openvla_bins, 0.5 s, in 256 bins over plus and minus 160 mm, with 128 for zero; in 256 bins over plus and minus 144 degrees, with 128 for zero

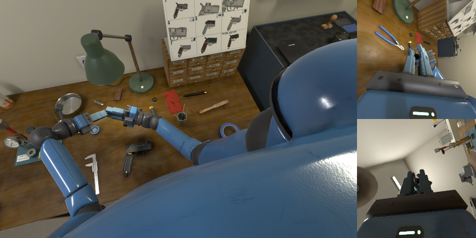R -321 -32 757, -95 -21 -24, -32 74 59, 19. L -338 -20 730, 54 -37 75, 71 -28 -65, 14. Base. Head -29 63. Camera 872, 0 -46 -89

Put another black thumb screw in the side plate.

135 129 130 128 128 128 51 121 133 118 128 128 128 26 128 128 128 128 128
